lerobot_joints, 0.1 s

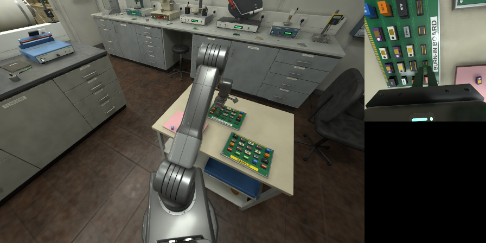R joints 27 60 64 0 55 101, 580 -339 63, 0 0 -100, -79 61 0, 11. Torso joints 408. Base. Camera -89 -9 737, 66 -6 -75, -9 -100 0
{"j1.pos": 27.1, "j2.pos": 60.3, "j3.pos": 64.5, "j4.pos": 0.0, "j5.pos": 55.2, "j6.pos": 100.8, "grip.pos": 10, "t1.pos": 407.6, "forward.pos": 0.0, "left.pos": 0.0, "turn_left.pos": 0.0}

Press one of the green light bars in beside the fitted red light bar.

{"j1.pos": 27.0, "j2.pos": 60.3, "j3.pos": 64.7, "j4.pos": 0.0, "j5.pos": 55.0, "j6.pos": 100.7, "grip.pos": 0, "t1.pos": 407.6, "forward.pos": -0.1, "left.pos": -0.1, "turn_left.pos": 0.0}
